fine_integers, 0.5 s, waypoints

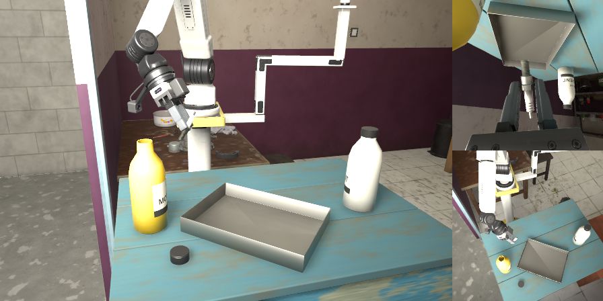R 556 -54 202, 35 46 -82, -89 42 -14, 17. Camera 1285 -56 405, -93 12 -34, 12 99 1
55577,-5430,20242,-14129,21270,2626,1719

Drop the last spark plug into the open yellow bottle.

59628,-10141,23855,-10602,19809,4707,48
